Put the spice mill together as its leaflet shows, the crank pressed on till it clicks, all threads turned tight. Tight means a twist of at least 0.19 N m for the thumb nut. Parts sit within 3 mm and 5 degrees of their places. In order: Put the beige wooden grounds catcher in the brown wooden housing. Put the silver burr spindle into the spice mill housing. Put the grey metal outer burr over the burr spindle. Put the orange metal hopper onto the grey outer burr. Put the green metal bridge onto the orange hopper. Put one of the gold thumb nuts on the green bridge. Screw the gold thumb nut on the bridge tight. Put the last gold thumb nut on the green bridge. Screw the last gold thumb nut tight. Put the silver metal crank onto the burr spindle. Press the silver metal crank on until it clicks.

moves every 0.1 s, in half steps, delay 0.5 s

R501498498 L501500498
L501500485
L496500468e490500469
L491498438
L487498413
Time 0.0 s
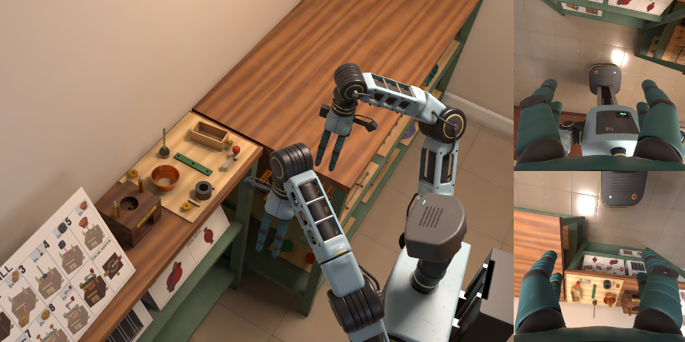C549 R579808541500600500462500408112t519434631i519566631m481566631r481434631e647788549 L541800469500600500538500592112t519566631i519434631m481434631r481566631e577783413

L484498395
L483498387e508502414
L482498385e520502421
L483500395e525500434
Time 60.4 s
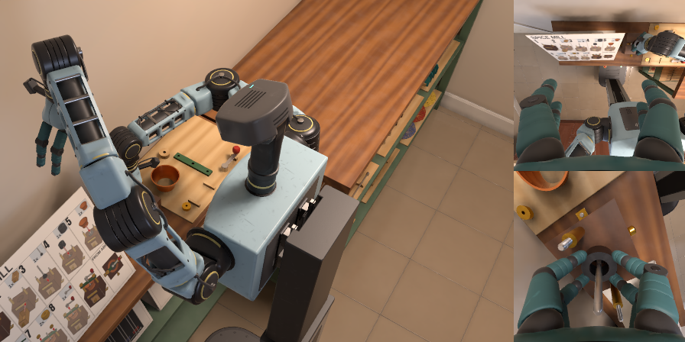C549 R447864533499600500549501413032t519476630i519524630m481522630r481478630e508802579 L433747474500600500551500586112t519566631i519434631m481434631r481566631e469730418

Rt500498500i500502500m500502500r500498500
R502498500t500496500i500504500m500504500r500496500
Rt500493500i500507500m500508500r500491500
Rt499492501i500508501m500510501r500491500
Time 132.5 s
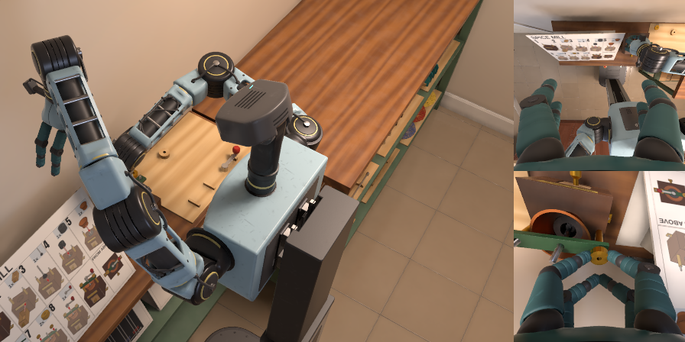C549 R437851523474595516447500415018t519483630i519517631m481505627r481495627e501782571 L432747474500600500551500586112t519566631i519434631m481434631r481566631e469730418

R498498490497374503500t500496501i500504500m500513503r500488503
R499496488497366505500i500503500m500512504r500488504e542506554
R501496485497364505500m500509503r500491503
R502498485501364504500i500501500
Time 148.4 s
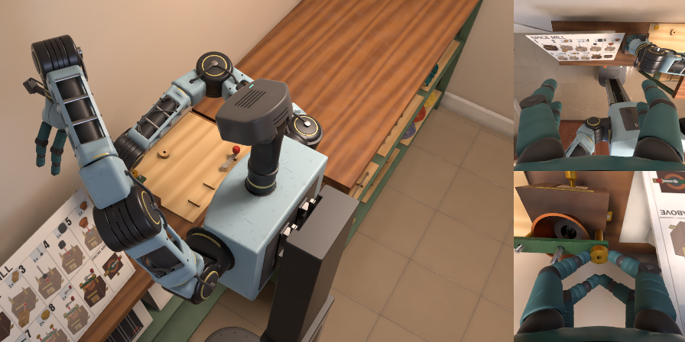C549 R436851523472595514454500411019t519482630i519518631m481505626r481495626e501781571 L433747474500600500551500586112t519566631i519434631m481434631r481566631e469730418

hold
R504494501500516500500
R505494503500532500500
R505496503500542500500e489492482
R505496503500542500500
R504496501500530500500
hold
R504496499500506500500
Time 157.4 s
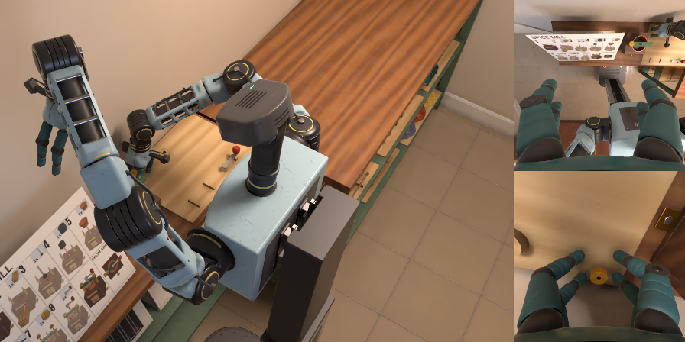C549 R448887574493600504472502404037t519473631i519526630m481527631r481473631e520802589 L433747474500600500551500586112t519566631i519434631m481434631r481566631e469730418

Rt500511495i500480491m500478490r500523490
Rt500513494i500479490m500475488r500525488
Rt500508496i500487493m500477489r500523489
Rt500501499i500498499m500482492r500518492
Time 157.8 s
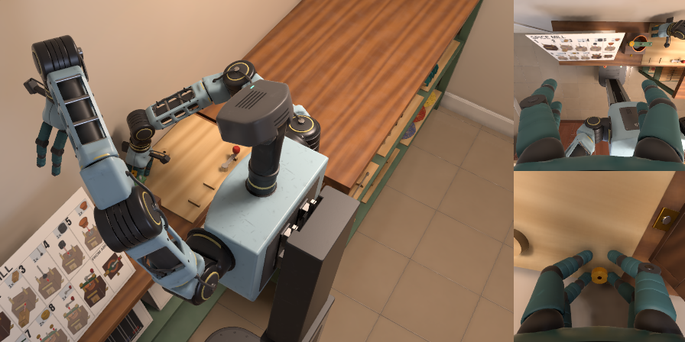C549 R448887574493600503472501404018t519484631i519518632m481519632r481481632e520802589 L433747474500600500551500586112t519566631i519434631m481434631r481566631e469730418

Rt500494502i500507503m500492497r500508497
Rt500492503i500511504m500495498r500505498
Rt500494502i500509503
Rt500502499i500498499m500486495r500514495
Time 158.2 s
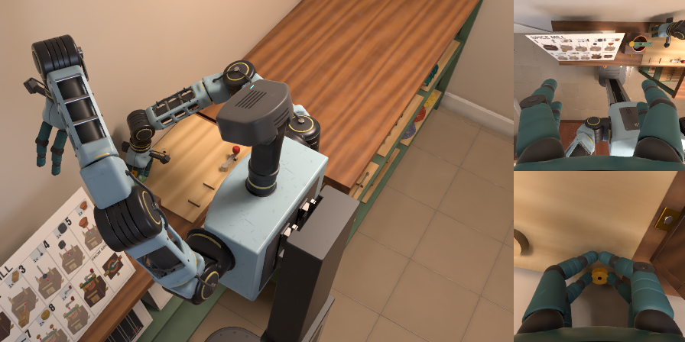C549 R448887574493600504472502404000t519492627i519504626m481517631r481483631e520802589 L433747474500600500551500586112t519566631i519434631m481434631r481566631e469730418

R502490500t500512495i500484492m500475489r500525489
R502472500t500517492i500476487m500467483r500532483
R502446500t500513494i500481489
R501418498t500506497i500490494m500472486r500527486e511458510
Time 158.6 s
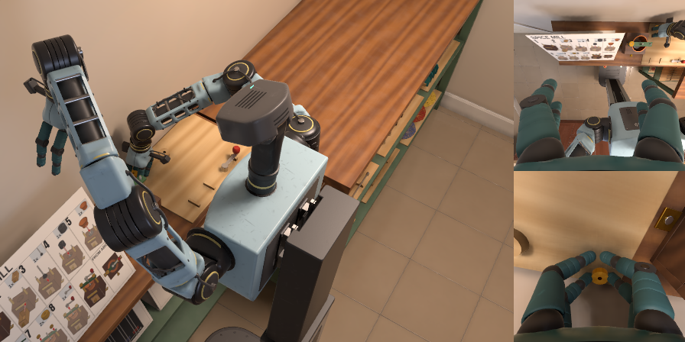C549 R448887574493600504472502404010t519486630i519512629m481519631r481482631e520802589 L433747474500600500551500586112t519566631i519434631m481434631r481566631e469730418

R504398491500498500500t500499500i500499499m500481492r500519492
R507386480500494500500t500493503i500509503m500491497r500509497
R516386463501490498500t500491504i500512505m500495499r500505499
R522392445500486498500t500493503i500511504
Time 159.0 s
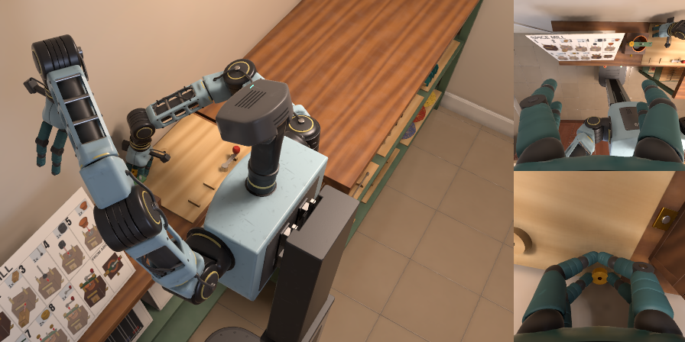C549 R448885574493600504472502404000t519493627i519504625m481517631r481483631e521801590 L433747474500600500551500586112t519566631i519434631m481434631r481566631e469730418

R527406427500480498500t500503499i500497499m500484494r500516494e504454499
R532418412500476498500t500513494i500482491m500473488r500527487
R536430403500474498500t500517491i500475486m500467482r500532482
R538440396500472498500t500512494i500481490m500469484r500531483
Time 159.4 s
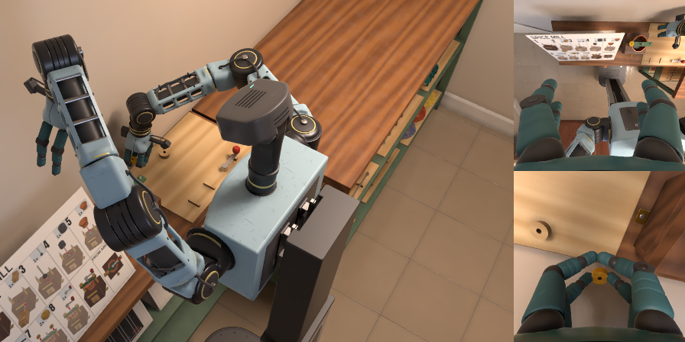C549 R449868572492600504474502404001t519489628i519507626m481518631r481483631e523793592 L433747474500600500551500586112t519566631i519434631m481434631r481566631e469730418

R533462409500476498500t500505498i500492496m500474487r500527487
R523490435498482499500t500498501i500501501m500483493r500517493
R514510464t500492503i500511504m500493498r500507498
R506516484498496499500t500491503i500512504m500495498r500505498
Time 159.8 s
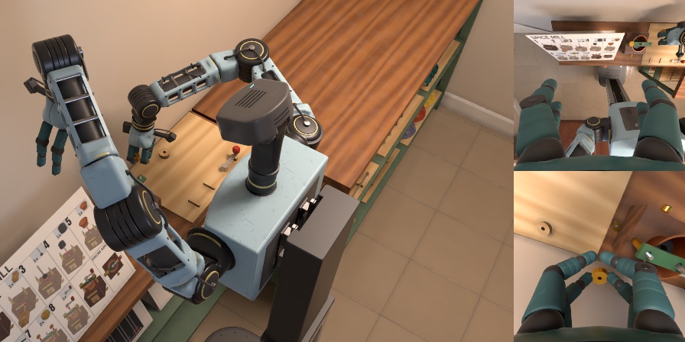C549 R454850558492600503487502401000t519493627i519504625m481517631r481483631e525784592 L433747474500600500551500586112t519566631i519434631m481434631r481566631e469730418

R504510493500498498500t500495502i500507503m500491497r500509497
R503504497t500506498i500492497m500480492r500520492
Rt500515493i500479489m500470485r500530485
Rt500516492i500477487m500468483r500532483
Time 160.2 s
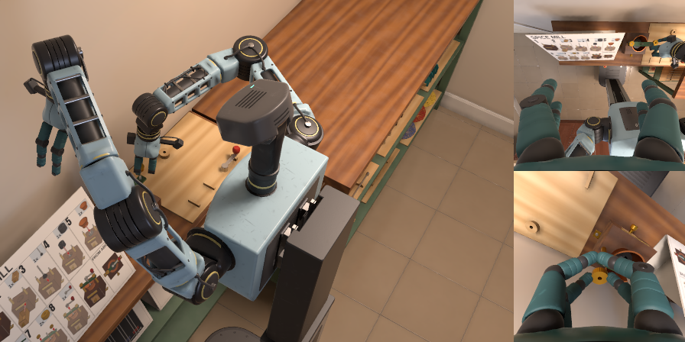C549 R458846545492600502499502400000t519490628i519506626m481518631r481483631e523782590 L433747474500600500551500586112t519566631i519434631m481434631r481566631e469730418

Rt500510495i500485491r500531483
Rt500502499i500495497m500477489r500523489
Rt500496502i500505502m500486495r500514495
Rt500490504i500513505m500495499r500505499
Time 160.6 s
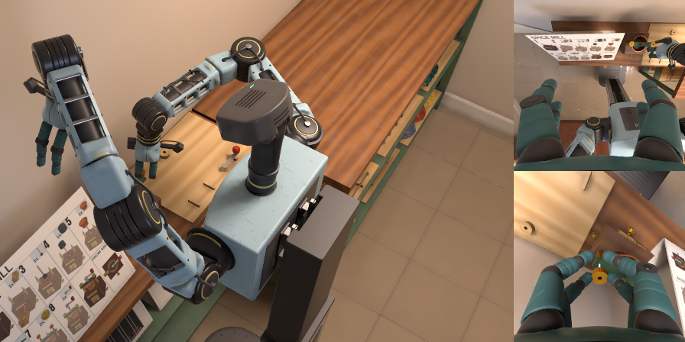C549 R459848544493600502499502400000t519491627i519506626m481518631r481483631e522783590 L433747474500600500551500586112t519566631i519434631m481434631r481566631e469730418

R502500500r500505498
R500504500t500497501i500505502m500490496r500510496
R500508500500500498500t500509497i500489495m500478491r500521491
R500508500t500517492i500476487m500468483r500531483
R502508500t500516493i500477488m500468483r500532483
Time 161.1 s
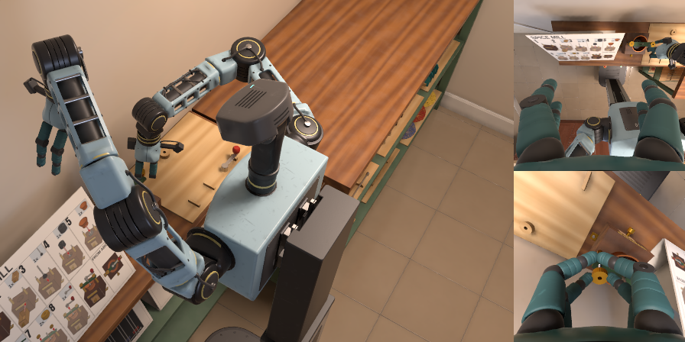C549 R459848544493600502499502400002t519489628i519507626m481518631r481483631e522783590 L433747474500600500551500586112t519566631i519434631m481434631r481566631e469730418

R502508500t500509496i500486493m500469484r500531484
R502508500t500502499i500496498m500477490r500523490
Rt500496502i500505503m500487495r500513495
Rt500490503i500513504m500495498r500505498
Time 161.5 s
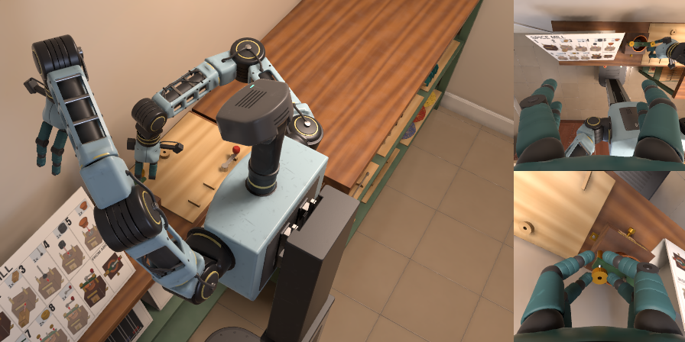C549 R458849544494600502499501400000t519492627i519505625m481517631r481483631e522783590 L433747474500600500551500586112t519566631i519434631m481434631r481566631e469730418

Ri500512504
Rt500497501i500506502m500490497r500509497
Rt499508497i500490496m500480492r500520492
Rt499516493i500478489m500470485r500530485
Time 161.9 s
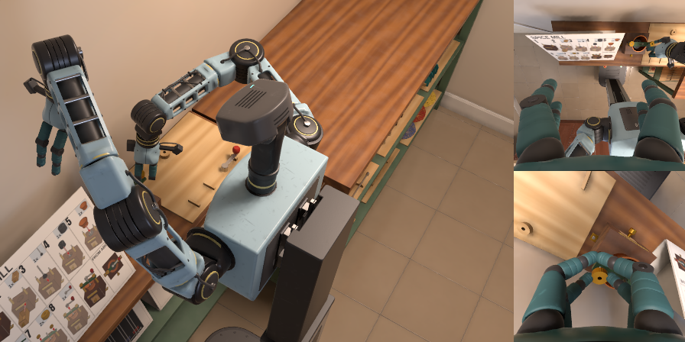C549 R458850545494600502499501400000t519491627i519504625m481517631r481483631e521784590 L433747474500600500551500586112t519566631i519434631m481434631r481566631e469730418

Rt500516493i500477488m500468483r500532483
Rt500510495i500485491m500468483
R503500497t500503499i500496498m500476490r500522490
R503504497t500496502i500505502m500486495r500513495
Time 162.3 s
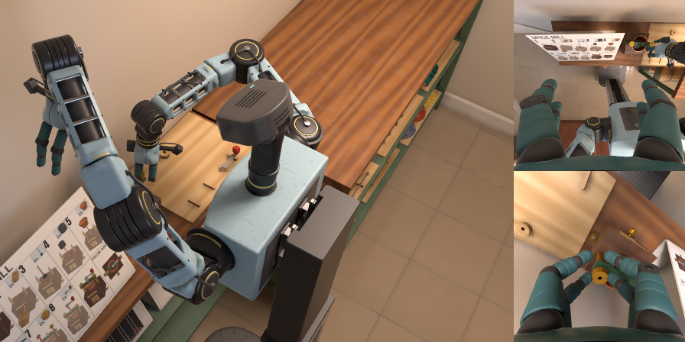C549 R458851545494600501500501400010t519486629i519512628m481518631r481483631e521784590 L433747474500600500551500586112t519566631i519434631m481434631r481566631e469730418

R501506496500524500500t500490504i500513505m500494499r500504499
R500504490497570497500t500491503m500494498e483494488
R496500484497610495500t500497501i500505502m500490497r500510497
R493500481494632493500t500508496i500489495m500479491r500520491
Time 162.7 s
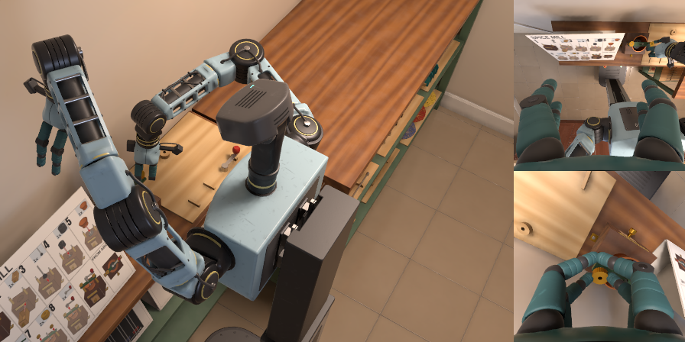C549 R458851545494600501499501400000t518492627i519503625m481518631r481484631e521784590 L433747474500600500551500586112t519566631i519434631m481434631r481566631e469730418

R492500483495622495500t500508497i500489496m500482493r500518493
R493502489495594497500t500499500i500499500m500491497r500509497
R490500502498546499500t500488503i500514504m500502499r500498499
R486500518498498499500t500486504i500519505m500506500r500494500e495500497
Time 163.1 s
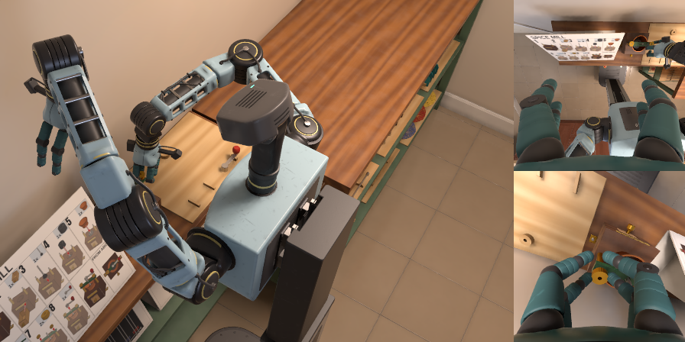C549 R458851543496600502468501405014t518484630i519514629m481518631r481482631e519784589 L433747474500600500551500586112t519566631i519434631m481434631r481566631e469730418

R474500529498462499500i500514504m500506500r500493500
R465500533500442500500i500508502m500505500
R467500525500432500500r500498500
R478498510500428502500m500501500
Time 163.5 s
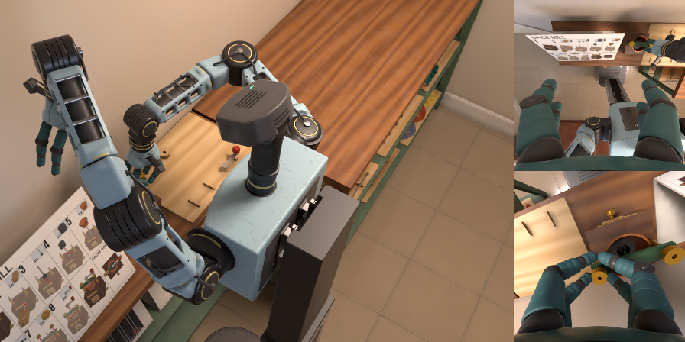C549 R456851541499600501420500440006t518486629i519509627m481518631r481482631e517784587 L433747474500600500551500586112t519566631i519434631m481434631r481566631e469730418

R490498494500420502500t500505500i500495500m500496500r500505500
R499498486500408502500m500490500e490500492
R501498485500418502500t500506500m500496500r500505500
R502498491500448500500t500506500i500495500m500496500r500505500
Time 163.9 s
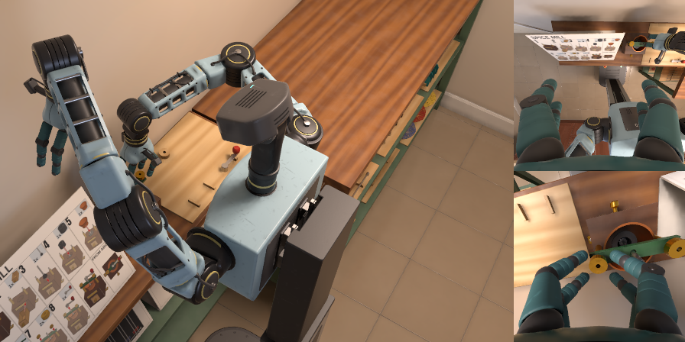C549 R451851546500600500440500420030t518477631i519523631m481524631r481476631e515785586 L433747474500600500551500586112t519566631i519434631m481434631r481566631e469730418

R501500496500478500500t500501500i500499500m500497500r500505500
Rt500505498i500493498m500494498r500506498
Rt500513494i500481492m500482493r500516493
Rt500520491i500471486m500474487r500525487
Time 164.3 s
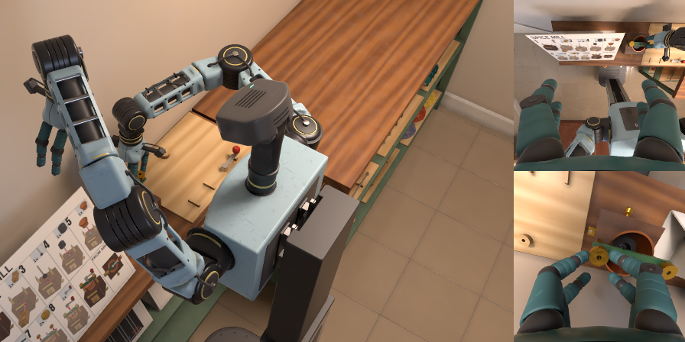C549 R449851545500600500486500401022t518481631i519519631m481518631r481480631e514785585 L433747474500600500551500586112t519566631i519434631m481434631r481566631e469730418

Rt500520491i500470484m500476487r500523487
R502498500500508500500t500521491i500469484m500483490r500517490
R503498505500544500500t500520491i500470485m500484491r500516491
R507498511500586500500t500519492i500471486m500485492r500515492
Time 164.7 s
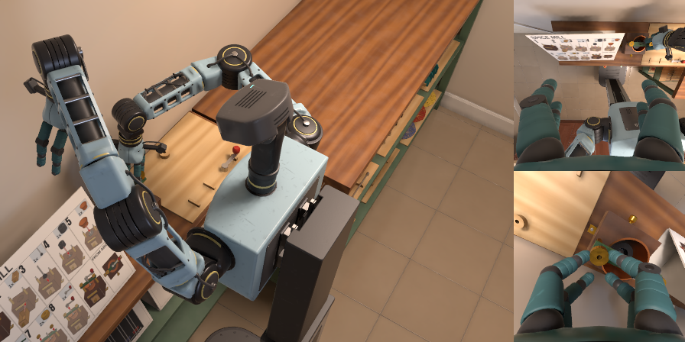C549 R449851545500600500496500400019t519482631i519518631m481512629r481487629e514785585 L433747474500600500551500586112t519566631i519434631m481434631r481566631e469730418

R510498514500616500500e510490506
R512498516500628500500
R515498513500632500500
R519498510500632500500i500473487m500486493r500514493
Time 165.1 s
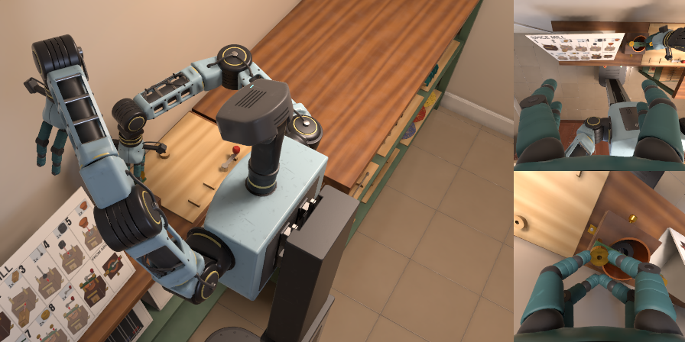C549 R449851545500600500489500401018t519483631i519517631m481505626r481494626e514786585 L433747474500600500551500586112t519566631i519434631m481434631r481566631e469730418

R520498507500632500500t500518493m500487493e515494509
R521498503500632500500r500513493e512492507
R522498499500632498500t500517493i500474488m500488493e512488505
R521498495500632500500e509488504
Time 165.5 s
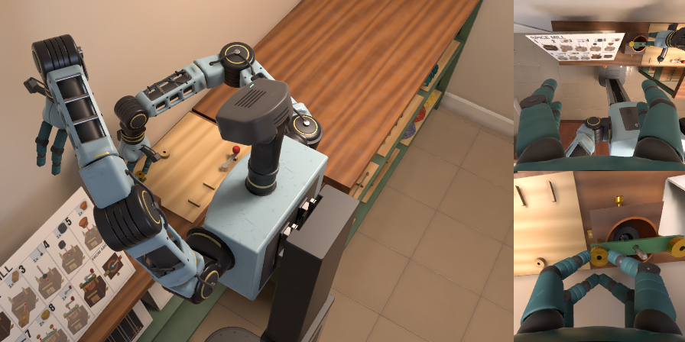C549 R451851547500600500433500426018t519483631i519517631m481505627r481494627e515784586 L433747474500600500551500586112t519566631i519434631m481434631r481566631e469730418

R520498491500632500500i500475489m500489494r500512494
R519498487500632500500t500516494r500511494
R517498486498632500500
R514498482498632500500e500492498
